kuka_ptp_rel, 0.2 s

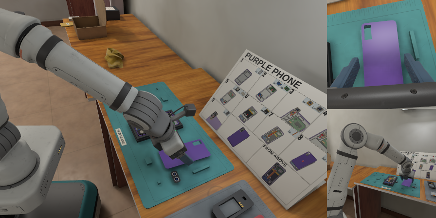R joints 13 15 106 30 32 -51, 643 -74 30, 53 15 -84, 28 -96 0, 78. Torso joints 280. Base. Camera 529 -441 513, 9 75 -66, 100 -7 6

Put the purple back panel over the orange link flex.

PTP_REL {A1 0.18, A2 0.67, A3 0.00, A4 1.03, A5 0.07, A6 -1.81}
